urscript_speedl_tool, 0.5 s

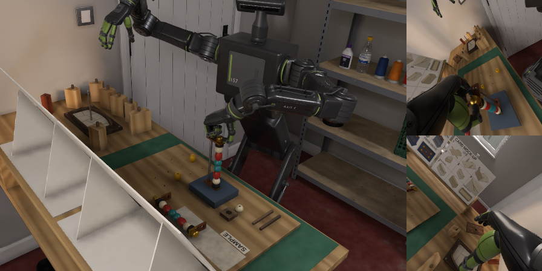R -290 415 1392, 0 100 0, -61 0 -79, 96, tips 15 -12 123, 21 106 124, 4 106 125, -13 107 122, -28 104 102. L 76 597 1003, 0 100 0, 81 0 -59, 9, tips 18 -30 107, 18 -63 108, 7 -44 63, -10 -43 56, -22 -42 50. Base. Camera 817, 2 50 87, 100 -5 0

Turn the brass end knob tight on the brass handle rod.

speedl(in_tool([-0.001, 0.000, 0.000, 0.00, 0.00, 0.00]), a=5) # right
rq_move(0) # right
set_thumb([0.000, 0.000, 0.000]) # right
set_index([0.000, 0.000, 0.000]) # right
set_middle([0.000, 0.000, 0.000]) # right
set_ring([0.000, 0.000, 0.000]) # right
set_little([0.000, 0.000, 0.000]) # right
speedl(in_tool([0.002, -0.002, -0.002, 0.01, 0.00, 1.26]), a=5) # left
rq_move(255) # left
set_thumb([0.000, 0.000, 0.000]) # left
set_index([0.000, 0.000, 0.000]) # left
set_middle([0.000, 0.000, 0.000]) # left
set_ring([0.000, 0.000, 0.000]) # left
set_little([0.000, 0.000, 0.000]) # left
set_base([0.000, 0.000, 0.000])
